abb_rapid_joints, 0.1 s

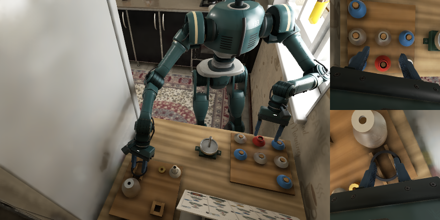R joints 41 43 -21 60 -145 72 27, 590 -530 40, 37 -23 -90, -53 -85 0, 41. L joints 58 24 -63 98 -135 81 34, 533 36 117, 42 -22 -88, -48 -87 -1, 70. Torso joints 435. Base. Camera 987 -394 820, -68 0 -73, 6 100 -6
T_ROB_R: MoveAbsJ [40.9,42.7,-21.4,59.5,-145.4,71.6,27.1], vmax, fine, tool0;
T_ROB_R: g_MoveTo 41.3;
T_ROB_L: MoveAbsJ [57.8,23.7,-63.4,98.2,-134.7,81.4,33.8], vmax, fine, tool0;
T_ROB_L: g_MoveTo 70.0;
Set_torso [435.0];
Set_base [0.0,0.0,0.0];

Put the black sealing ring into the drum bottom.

T_ROB_R: MoveAbsJ [40.8,42.5,-19.7,60.9,-146.3,73.5,26.8], vmax, fine, tool0;
T_ROB_R: g_MoveTo 44.7;
T_ROB_L: MoveAbsJ [57.8,23.7,-63.4,98.3,-134.6,81.5,33.8], vmax, fine, tool0;
Set_base [0.0,-0.1,0.0];
